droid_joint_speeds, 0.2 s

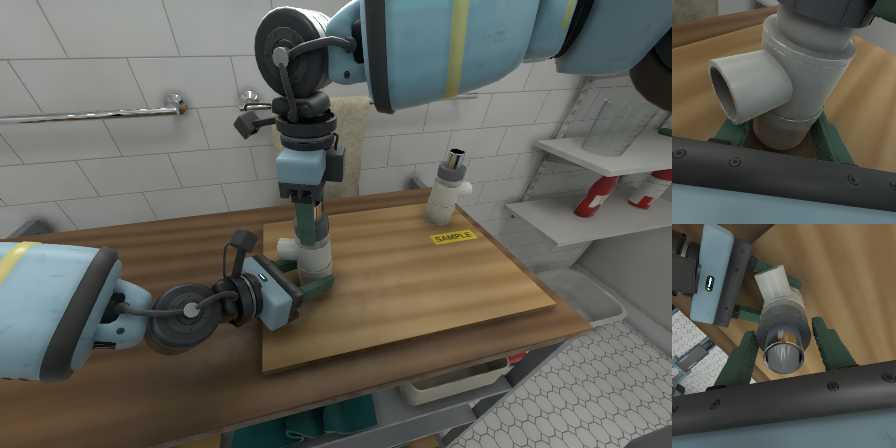R joints 162 14 -117 85 -51 80 169, 529 -54 145, 0 1 -100, 93 -36 0, 59. L joints 143 25 -128 118 -20 -28 -55, 529 -51 35, 48 -81 -34, -86 -51 -1, 57. Torso joints 298. Base. Camera 231 -20 372, 77 -18 -61, -23 -97 0

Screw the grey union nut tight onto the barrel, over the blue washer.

[0.00, 0.00, 0.00, 0.00, 0.00, 0.00, 0.00, 0.43, 0.00, 0.00, 0.00, 0.00, 0.00, 0.00, 0.00, 0.57, 0.000, 0.000, 0.000, 0.00]
